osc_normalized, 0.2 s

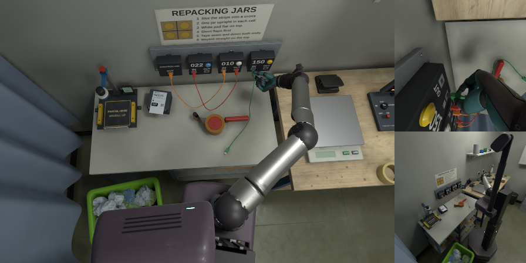R 739 -74 220, 43 90 -9, -15 -2 -99, 0, tips 16 36 124, 17 58 125, 7 45 63, -10 43 56, -22 42 51. Base. Camera 19 106 1353, 31 5 -95, 15 -99 0

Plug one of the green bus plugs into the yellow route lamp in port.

[0.030, 0.012, 0.016, 0.000, 0.044, -0.027, 1.00, 0.000, 0.000, 0.000, 0.000, 0.000, 0.000, 0.000, 0.000, 0.000, 0.000, 0.000, 0.000, 0.000, 0.000, 0.000, 0.000, 0.000, 0.000]
